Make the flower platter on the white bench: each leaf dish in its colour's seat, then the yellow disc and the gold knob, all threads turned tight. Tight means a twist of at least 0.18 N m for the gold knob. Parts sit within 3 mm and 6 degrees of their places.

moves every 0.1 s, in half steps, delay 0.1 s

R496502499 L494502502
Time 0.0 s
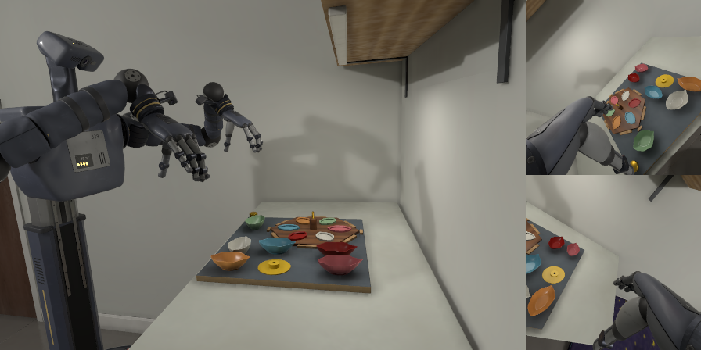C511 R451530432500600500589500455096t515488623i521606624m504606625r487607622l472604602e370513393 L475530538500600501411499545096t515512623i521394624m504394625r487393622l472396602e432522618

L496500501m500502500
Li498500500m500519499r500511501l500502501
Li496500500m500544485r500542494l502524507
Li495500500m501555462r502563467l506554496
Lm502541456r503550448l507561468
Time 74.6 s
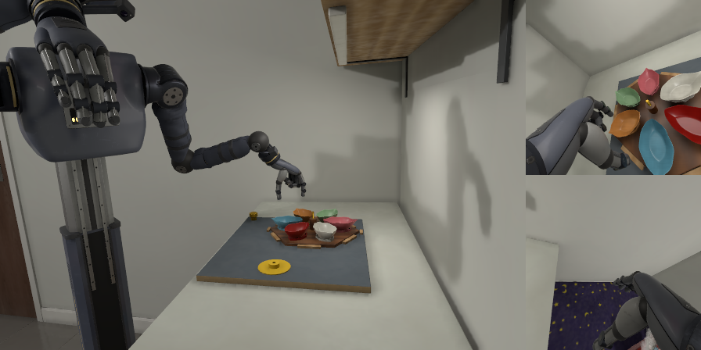C511 R441498365500600499564500423096t515488623i521606624m504606625r487607622l472604602e352480361 L517573541500600500404500471050t515498624i515409625m506457574r490460566l479461559e416542566

Li500499500m500500501
Lt500503500i502495500m499499512
Lt500508500i505490500m498486535
Lt500512499i506491500m499463546
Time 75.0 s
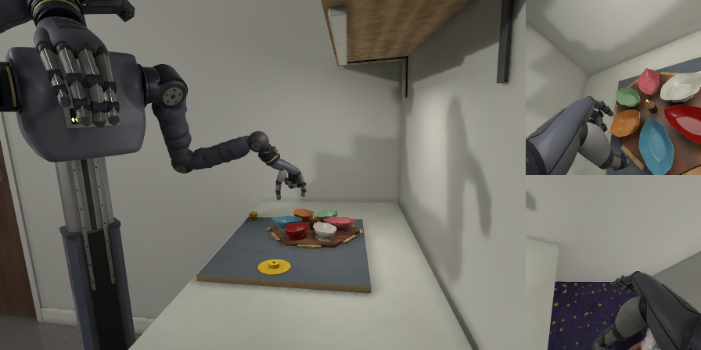C511 R441498365500600499564500423096t515488623i521606624m504606625r487607622l472604602e352480361 L517573541500600500404500471052t515499624i516407626m506457577r490460566l479461559e416542566

Lt500511498i506492498m501443536
Lt500506499i504495499m502458517
Lm502473502
Lm500488499
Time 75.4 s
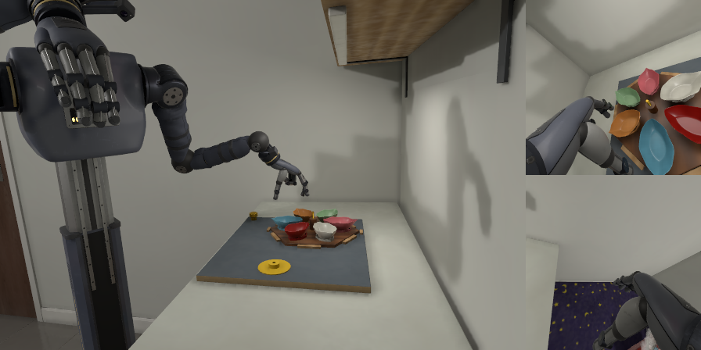C511 R441498365500600499564500423096t515488623i521606624m504606625r487607622l472604602e352480361 L517573541500600500404500471096t515512623i523394624m506403626r490460566l479461559e416542566

Lm500493499
hold
Lm500499500
L496502493t500487501i500511501m500509500
L491504480t500484501i500515501m500512500
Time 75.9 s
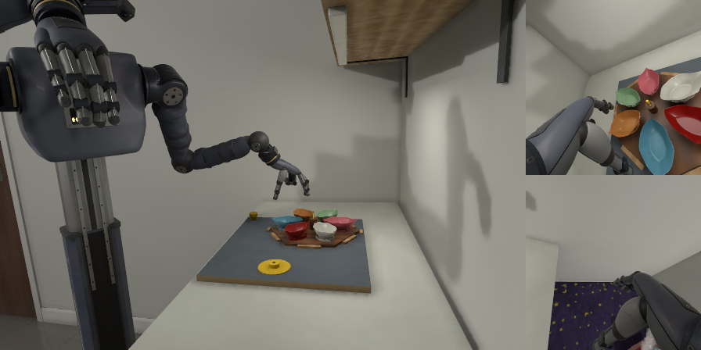C511 R441498365500600499564500423096t515488623i521606624m504606625r487607622l472604602e352480361 L517573541500600500404500471096t515512623i524394624m506394625r490460566l479461559e416542566

L485506452t500486501i500513501m500512500
L478506421t500488500i500512500m500512500
L472506395t500489500i500512500m500512500
L470508381t500494500i500510500m500512500e553540437
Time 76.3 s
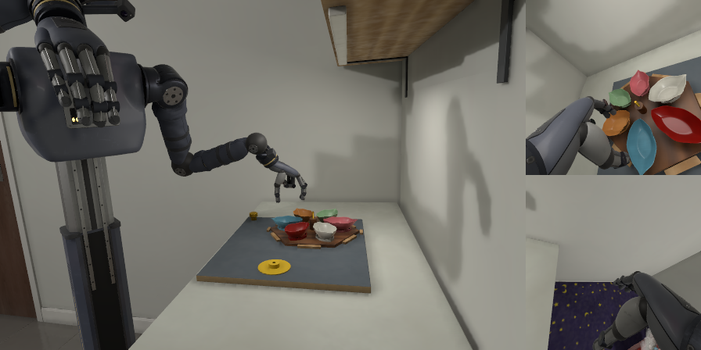C511 R441498365500600499564500423096t515488623i521606624m504606625r487607622l472604602e352480361 L514574531500600500404500471070t515495625i524411626m506409625r490460566l479461559e417545562

L467508374t500496500i500504500m500505500e556540427
L467508374t500501500m501500500
L468508376t500495500i500502500m500501500r500500499l500500499
L468508376t500498500i500501500m500503500r500499500l501500500
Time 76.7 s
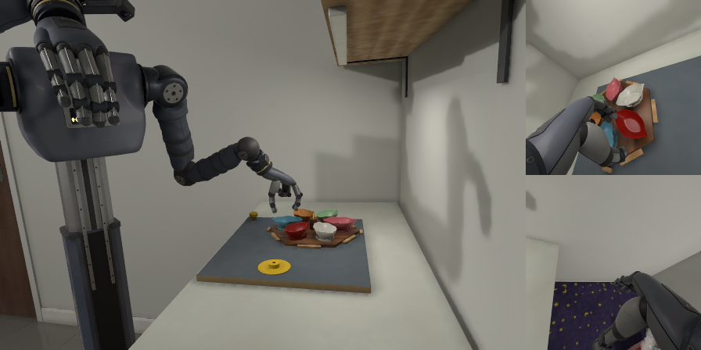C511 R441498365500600499564500423096t515488623i521606624m504606625r487607622l472604602e352480361 L508576505500600500404500470053t515488625i524420626m506418625r490460566l479461559e422552550

L467508374t500497500i500502500m500502500
L467508372t500501500i500499500m500501500r500500501l500500501e565520403
L470512381e566510413
L474516401i500499500
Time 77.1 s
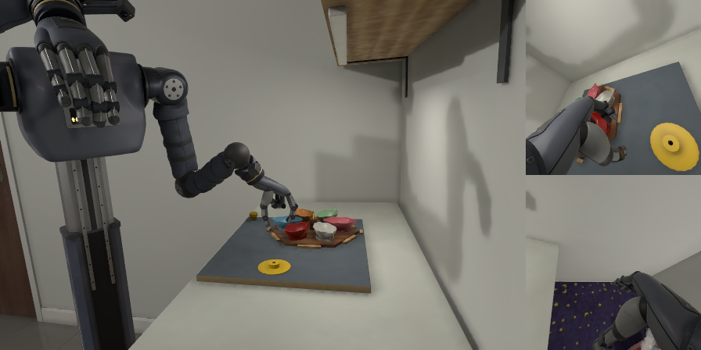C511 R441498365500600499564500423096t515488623i521606624m504606625r487607622l472604602e352480361 L502577478500600500405500470049t515485625i524421626m506420625r490459566l479461560e429558533

L478530425501502502500e530504429
L484554457e533498466
L493562483t500499500e523498486
L497554499e511500488
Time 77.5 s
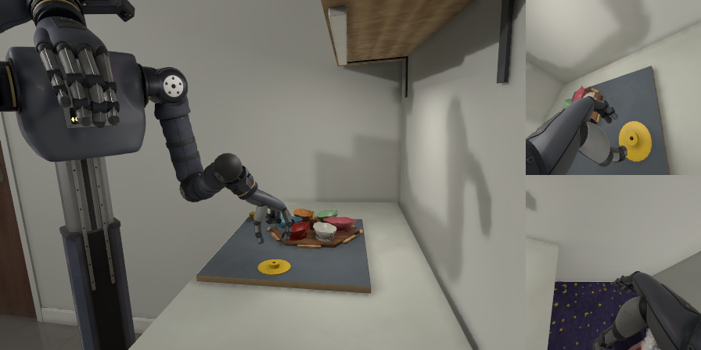C511 R441498365500600499564500423096t515488623i521606624m504606625r487607622l472604602e352480361 L498583461500600501404500471051t515486625i524421626m506420625r490460567l478461560e434558524

L496534501e509502482
L496516501
hold
hold
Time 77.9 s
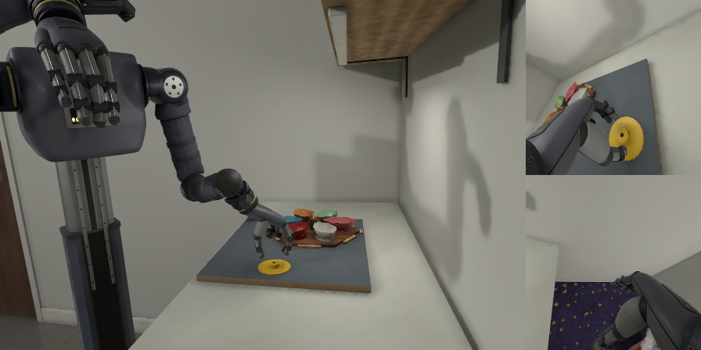C511 R441498365500600499564500423096t515488623i521606624m504606625r487607622l472604602e352480361 L498591460499600501404500471050t515486625i524421626m506420625r490460567l478461560e433558526

hold
L497516505t500495500i500505500m500505500
L497532505499498498500
L496538506t500495500i500506500m500505500
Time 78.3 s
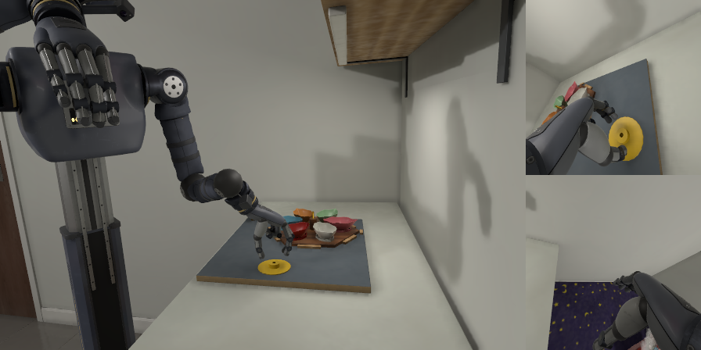C511 R441498365500600499564500423096t515488623i521606624m504606625r487607622l472604602e352480361 L498592460499600501404500471048t515485625i524422626m506421625r490460567l478461560e433558526

L496534506t500496500i500506500m500505500e520498489
L497522503t500496500i500506500m500505500e526496489
Lt500495500i500506500m500505500
L499504503498500501500t500495500i500506500m500505500
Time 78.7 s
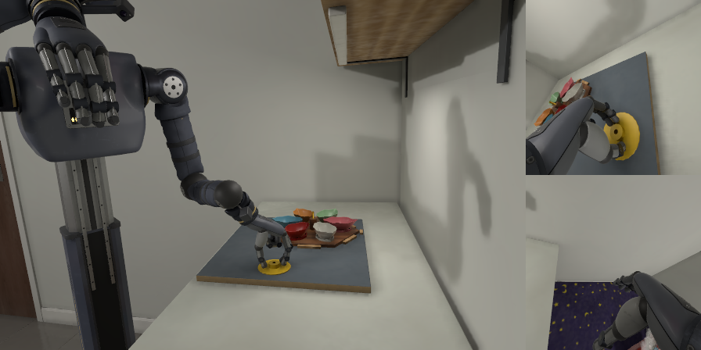C511 R441498365500600499564500423096t515488623i521606624m504606625r487607622l472604602e352480361 L498598461500600501405500470036t515479625i524429626m506427625r490460567l478461560e433558528

L499504503t500494500i500506500m500505500
Lt500494500i500506500m500505500
Lt500494500m500505500
Lt500498499i500503499m500501499
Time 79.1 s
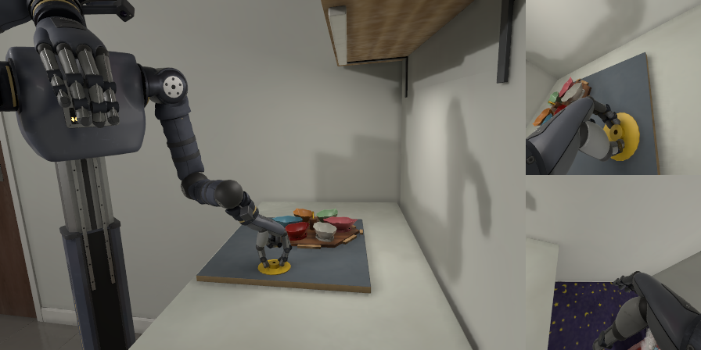C511 R441498365500600499564500423096t515488623i521606624m504606625r487607622l472604602e352480361 L498598461500600499405500470024t515474625i524436626m506434626r490460567l478461560e433558528

L496502501t501492498i499505498m500503498r500500499l501500499
L496488501t501487497i499507498m500505498r500500497l501500497
L496466501t501483496i499508498m500507498
L499432503t501484496r500500497l501500497
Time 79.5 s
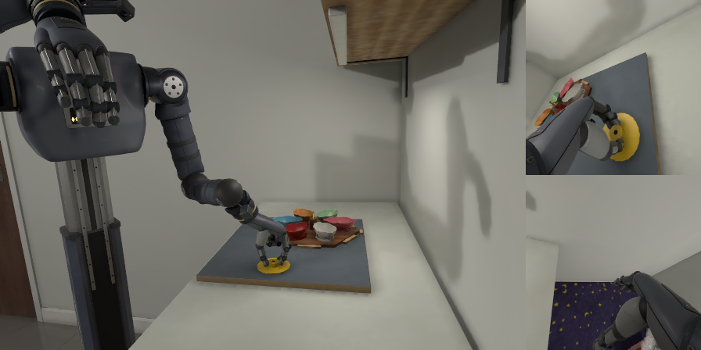C511 R441498365500600499564500423096t515488623i521606624m504606625r487607622l472604602e352480361 L498596461500600500405500470022t515473625i524437626m507435625r490460565l479461558e433558528

L500406506t501487497r500500497l501500497
L510402524t501486496r500500497e545496477
L521420546t502485495i498508497m499507497r500500497l500500498e549492495
L539452576r500500497l500500498e541486522
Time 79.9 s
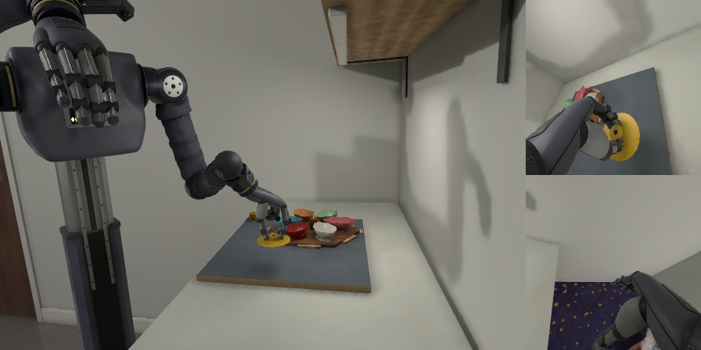C511 R441498365500600499564500423096t515488623i521606624m504606625r487607622l472604602e352480361 L500578464500600499405500470021t515473625i524437626m507435625r490460561l480461555e437557527

L554480600t502485496l500500498e529482545
L560496615r500499497l500499498e521478558
L562502619e517476560
L562502621e518474555
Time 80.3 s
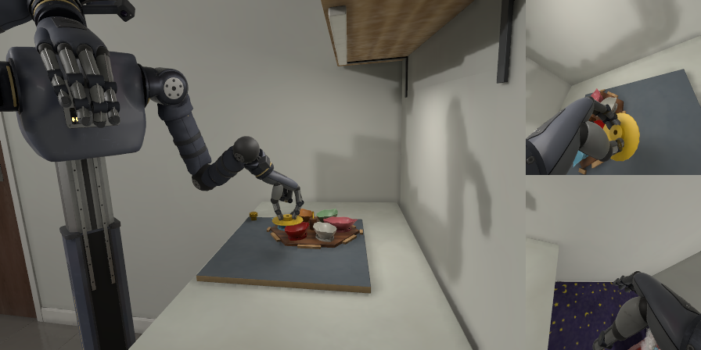C511 R441498365500600499564500423096t515488623i521606624m504606625r487607622l472604602e352480361 L510573482500600499404500470021t515473624i524437625m506436625r491460558l479461553e440553541

L562502621i499508498m500506498r499499499l500499499e518474549
L562502619e520472542
L562502619
L560500613r500498499l500499500
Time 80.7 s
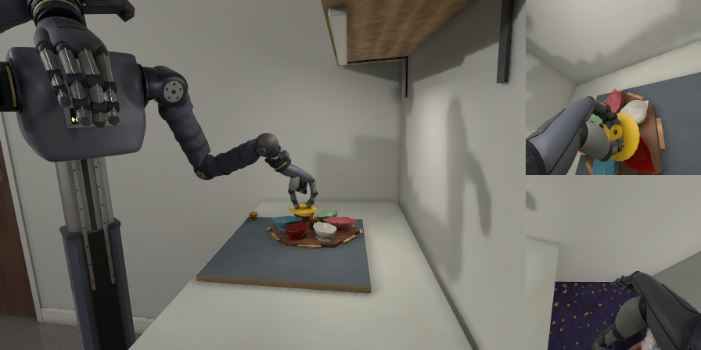C511 R441498365500600499564500423096t515488623i521606624m504606625r487607622l472604602e352480361 L525573510500600500404499471021t515473624i524437626m506436625r490459557l478459551e439547556

L554500600
L537502574
L521502546
L507500521
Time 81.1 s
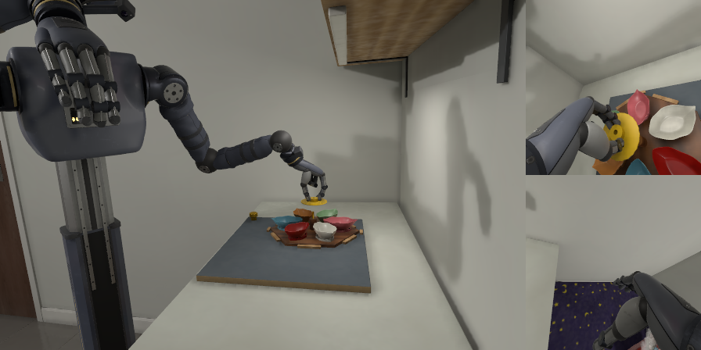C511 R441498365500600499564500423096t515488623i521606624m504606625r487607622l472604602e352480361 L536573529500600499404499470021t515473624i524437626m506436625r490457556l478458551e439542563

hold
L496500499
hold
hold
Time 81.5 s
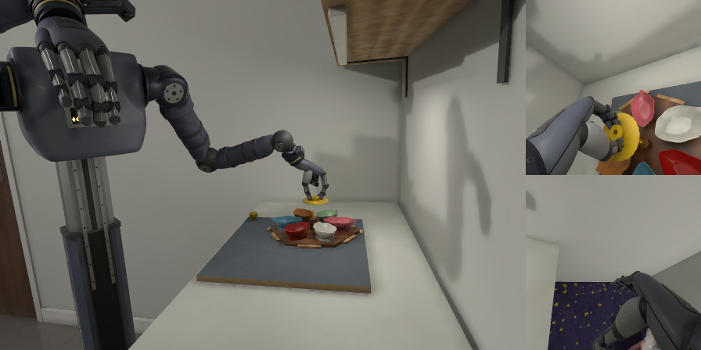C511 R441498365500600499564500423096t515488623i521606624m504606625r487607622l472604602e352480361 L537573530500600500405500470021t515473624i524437626m506436625r490457556l478458551e440541563

hold
L496502499
hold
hold
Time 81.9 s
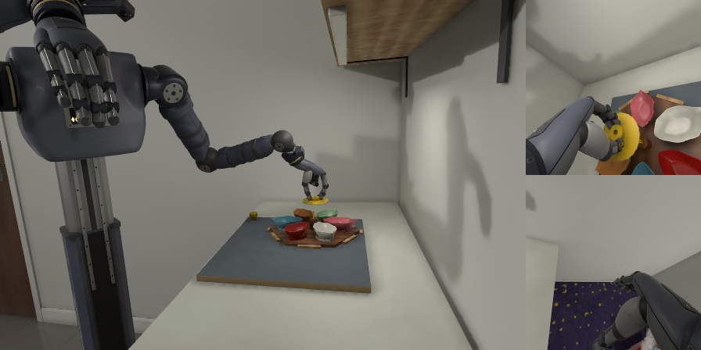C511 R441498365500600499564500423096t515488623i521606624m504606625r487607622l472604602e352480361 L536573530500600500405500470021t515473624i524437626m506436625r490457556l478458551e440541563

hold
hold
L491508490
L487518479
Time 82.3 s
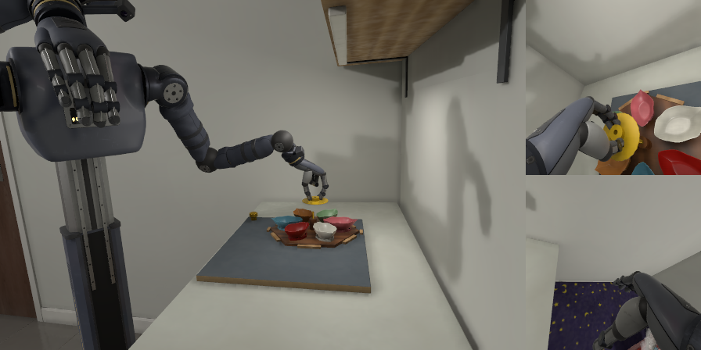C511 R441498365500600499564500423096t515488623i521606624m504606625r487607622l472604602e352480361 L536573530500600500405500470021t515473624i524437626m506436625r490457556l478458551e440541563

L483526472e520510477
L482530470e519512475
L487526479
L492520490
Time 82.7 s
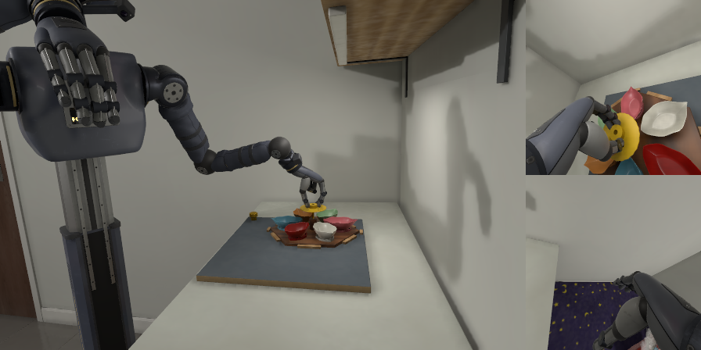C511 R441498365500600499564500423096t515488623i521606624m504606625r487607622l472604602e352480361 L534578525500600500405500470021t515473624i524437626m506436625r490457556l478458551e438543561

L495520497t500485496
L496522501
L496522501
L496522501
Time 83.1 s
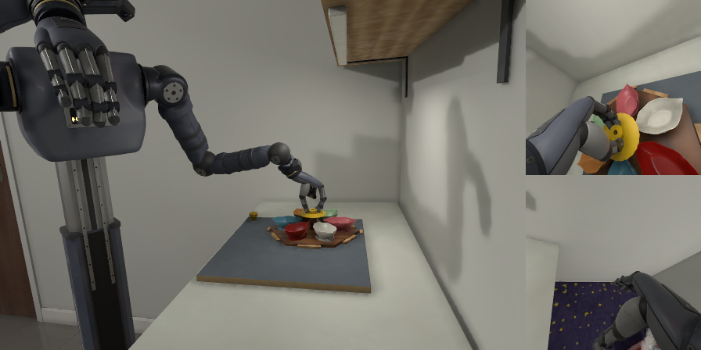C511 R441498365500600499564500423096t515488623i521606624m504606625r487607622l472604602e352480361 L533582523500600500405500470021t514473624i524438626m506436625r490457556l478458551e437544560

L496522501
L496518501
L498510501
L496506501
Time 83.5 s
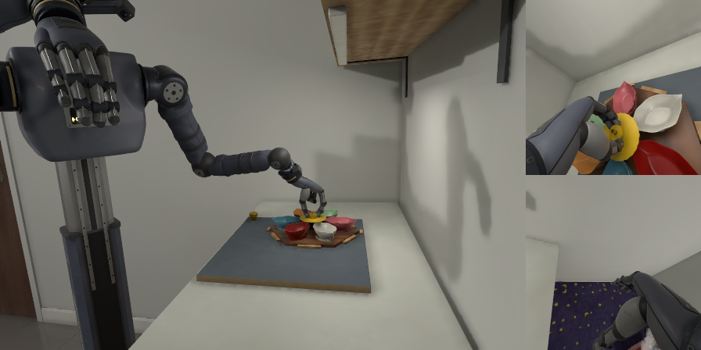C511 R441498365500600499564500423096t515488623i521606624m504606625r487607622l472604602e352480361 L533586523500600500405500470021t514473624i524438626m506435625r490457556l478458551e436545559

hold
L497506503500500500500
Lt502485496
L499500503
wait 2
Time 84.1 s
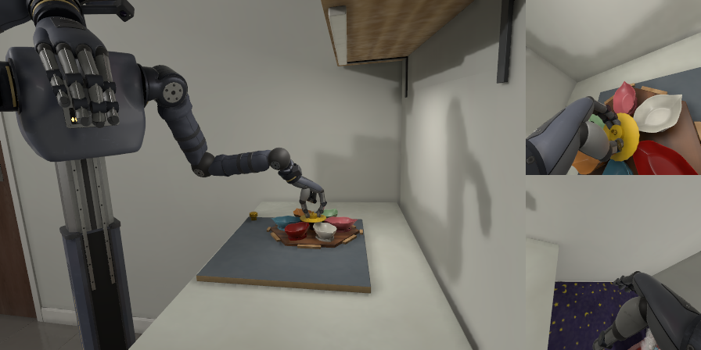C511 R441498365500600499564500423096t515488623i521606624m504606625r487607622l472604602e352480361 L533586523500600500405500470021t514473624i524438626m506435625r490457556l478458551e436545559

hold
hold
hold
Lt501493499i499504499m500503499
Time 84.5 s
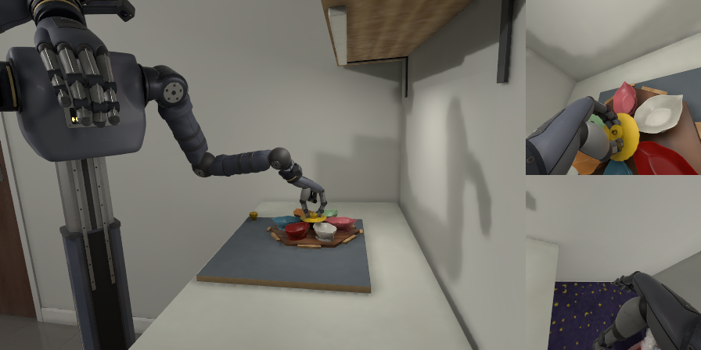C511 R441498365500600499564500423096t515488623i521606624m504606625r487607622l472604602e352480361 L533586523500600500405500470021t514473624i524438626m506435625r490457556l478458551e436545559

Lt500501500i500499500m500499500
Lt500502500i500498500m500498500
Lt500502500i500497500m500497500
Lt500503500i500496500m500496500
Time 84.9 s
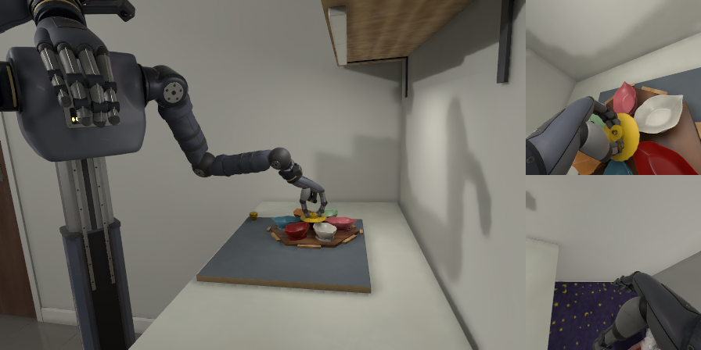C511 R441498365500600499564500423096t515488623i521606624m504606625r487607622l472604602e352480361 L534586523500600500405500470025t514475624i524436626m506434625r490457556l478458551e436545559

Lt500507500i500490500m500492500r500502502l500501502
Lt501513500i500484500m500487500r500501504l501502503
Lt501510500m500489500r500503505l501502505
Lr500501506l500500504
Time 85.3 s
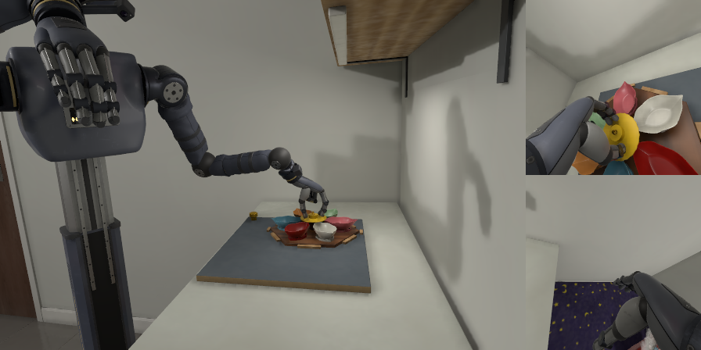C511 R441498365500600499564500423096t515488623i521606624m504606625r487607622l472604602e352480361 L534586523500600500405500470047t515484625i524423626m506423625r490458559l478460554e436545559

Ll500500502
Lr500499503l500500502
Lr500500502
L496494499r500500502l500500502
L494482500
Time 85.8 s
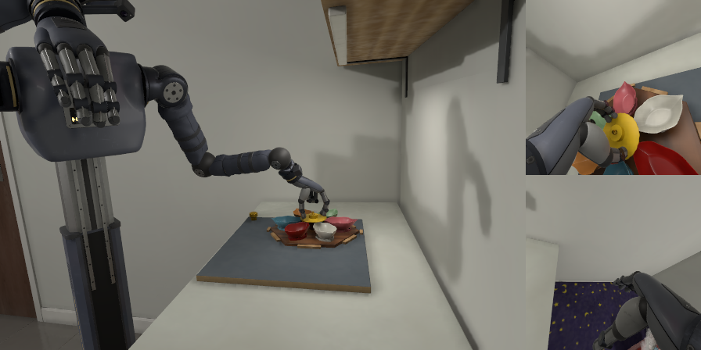C511 R441498365500600499564500423096t515488623i521606624m504606625r487607622l472604602e352480361 L534586523500600500405500470054t515488624i524418626m506419625r490459564l478460558e436545559

L491466505500498500500
L483454512500494500500
L463460529500484500500l501501501
L440480547500470500500
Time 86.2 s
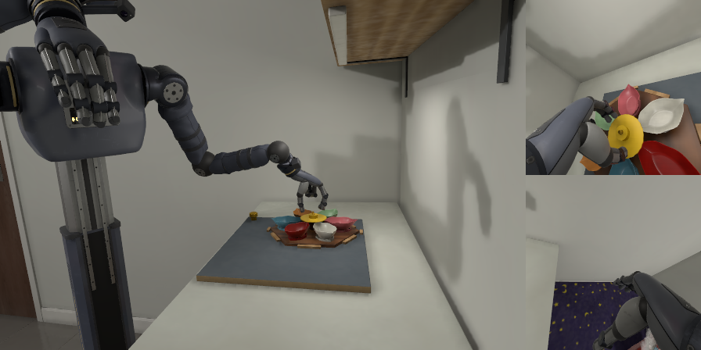C511 R441498365500600499564500423096t515488623i521606624m504606625r487607622l472604602e352480361 L532579524500600500405500468054t515488625i524418626m506419625r490459566l478460559e436544560

L417498563500460500500e453512492
L404502573498452501500e441512492
L396502580499450503500e434510486
L396504582501448502500e433510482
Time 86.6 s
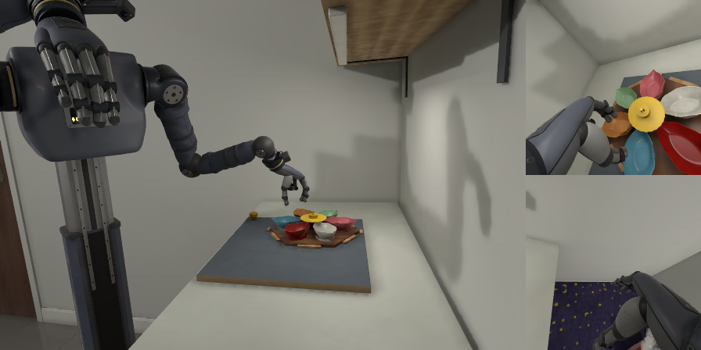C511 R441498365500600499564500423096t515488623i521606624m504606625r487607622l472604602e352480361 L517576536501600500417501444054t515488625i524418626m506419625r490459566l479461560e422545561

L396506582501448502500e442490502
L396506582501448502500e454464538
L403506578501452502500e466450551
L417508567500458500500e470470524
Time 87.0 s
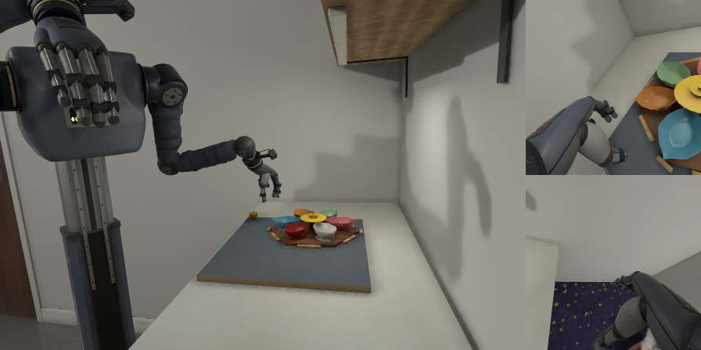C511 R441498365500600499564500423096t515488623i521606624m504606625r487607622l472604602e352480361 L495576553500600500444500417054t515488625i524418626m506419625r490459566l479461560e403540564

L438526549500470500500e479498494
L462550527501482502500e496516480
L482558510501492502500e513522481
L492548502
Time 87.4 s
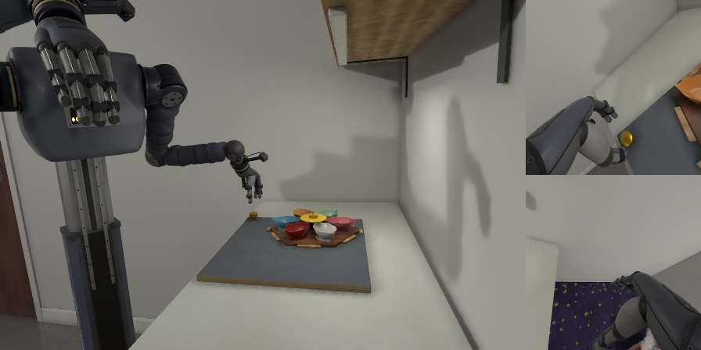C511 R441498366500600499564499423096t515488623i521606624m504606625r487607622l472604602e352480361 L482582564500600500465500406054t515488625i524418626m506419625r490459566l479461560e392535566

L496530501
L499514503
hold
hold
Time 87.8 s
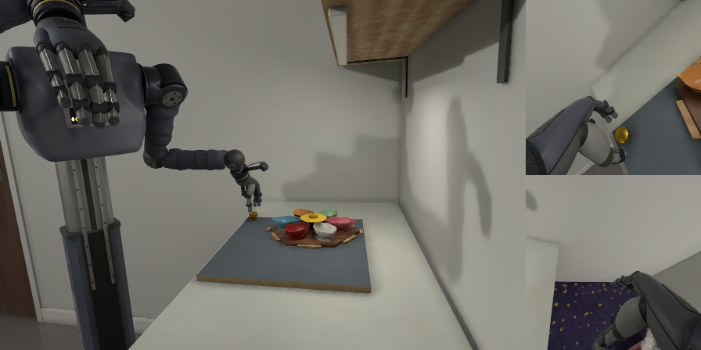C511 R441498365500600499564500423096t515488623i521606624m504606625r487607622l472604602e352480361 L481588564500600501466500406054t515488625i524418626m506419625r490459566l479461560e391536565

hold
hold
L494516500t500495500i499505500m500505500
L494530500
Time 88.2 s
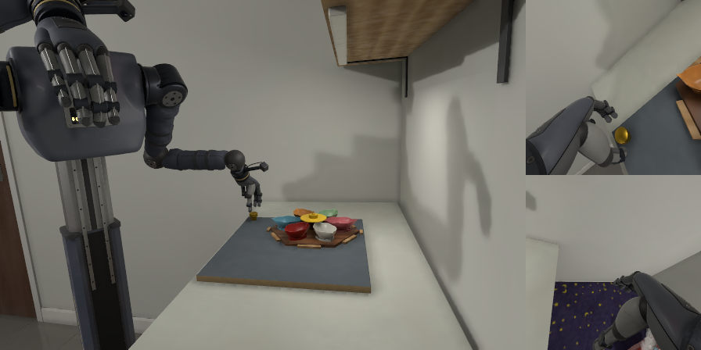C511 R441498365500600499564500423096t515488623i521606624m504606625r487607622l472604602e352480361 L482588564500600501466500406054t515488625i524418626m506419625r490459566l479461560e391536565

L494538502498500501500t500495500i500505500m500505500
L494536502t500496500i500506500m500505500
L494524502t500496500i500506500m500505500
L496510501499500498500t500496500i500506500m500505500
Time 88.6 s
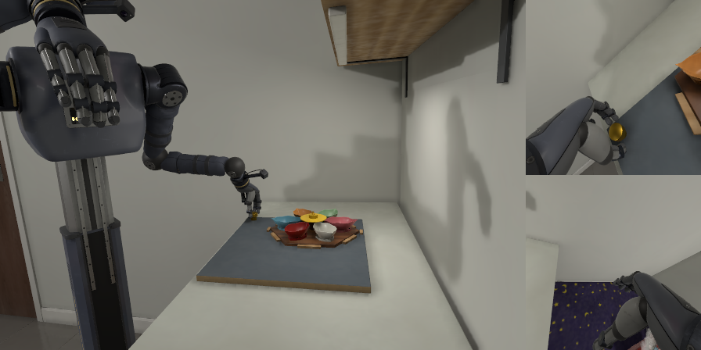C511 R441498365500600499564500423096t515488623i521606624m504606625r487607622l472604602e352480361 L481596564499600500466500406041t515482625i524426626m506426625r490459566l479461560e391537563

Lt500496500i500506500m500505500
Lt500495500i500506500m500505500
Lt500495500i500507500m500505500
Lt500498500i500502500m500505500
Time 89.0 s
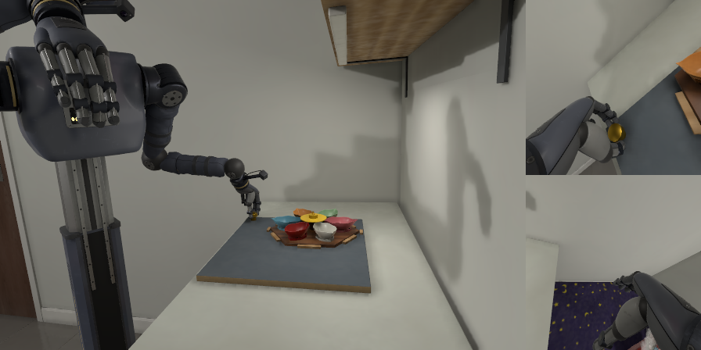C511 R441498365500600499564500423096t515488623i521606624m504606625r487607622l472604602e352480361 L481596564500600500466500406030t515477625i524433626m506432625r490459566l479461560e390537562

Lt500497499i500503499m500501499
L498500501t501490498i499505498m500502499r500500499l500500499
L498488501t501485497i499507498m500504498r500500497l500500497
L498468501t501484496i499508498m500506498l501500497e526506508
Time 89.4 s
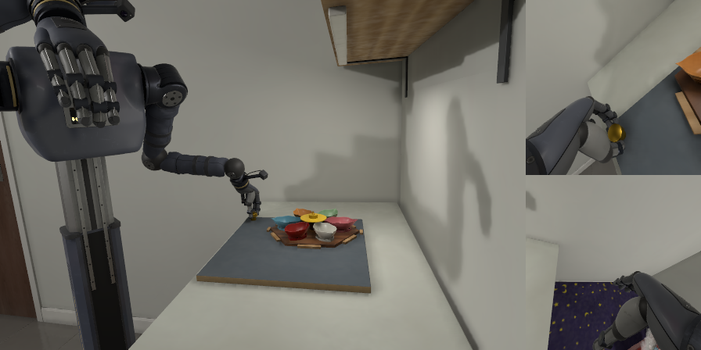C511 R441498365500600499564500423096t515488623i521606624m504606625r487607622l472604602e352480361 L481596564500600500466500406028t515477625i524434626m506433625r490459566l479461559e390537563

L498436501i499509498m500507498r500500497e528502516
L502414499r500500497l501499497e537502517
L518416486e563516513
L539434471r500500497l500500498
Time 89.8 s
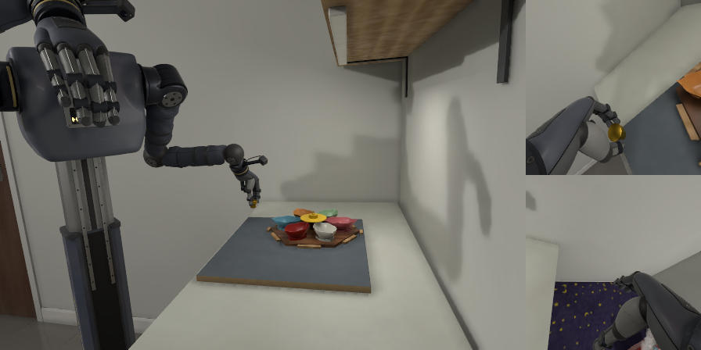C511 R441498365500600499564500423096t515488623i521606624m504606625r487607622l472604602e352480361 L482581563500600500466500406027t515476624i524434626m507434625r490460561l479461555e391535566

L567462449t501485497r500500497l500500498
L588486434e656554477
L600498426e669548464
L603500422r499499498l500499499e667538450
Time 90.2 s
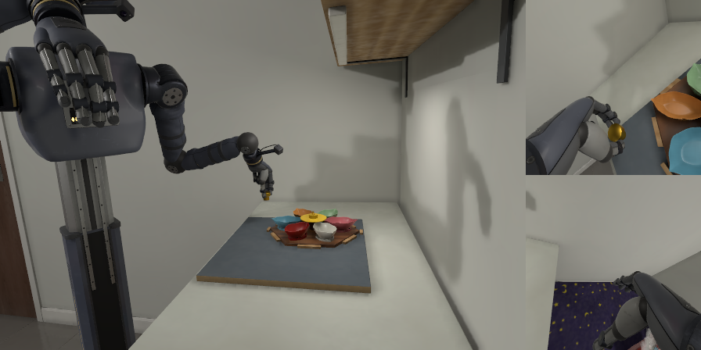C511 R441498365500600499564500423096t515488623i521606624m504606625r487607622l472604602e352480361 L497573552500600500466500406027t515476624i524434626m507434625r491460558l479460553e410541565

L602500420e661526437
L599500422e650514430
L594500427t502485496r500499499l500499499e634506427
L584500435e617498426
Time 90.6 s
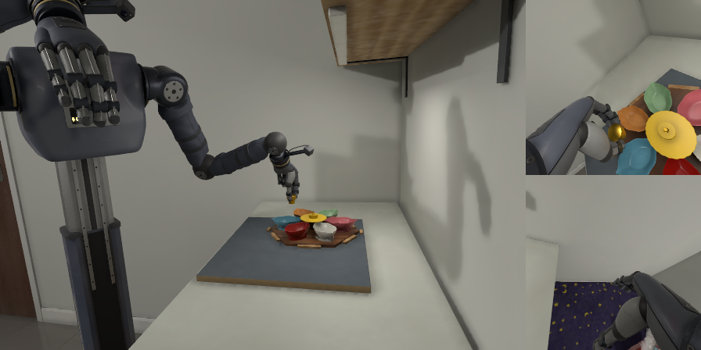C511 R441498365500600499564499423096t515488623i521606624m504606625r487607622l472604602e352480361 L519573535500600500466500406027t515476624i524434626m507434625r490459557l479459552e438547556

L560500453
L535500472r500498499
L513502487
hold
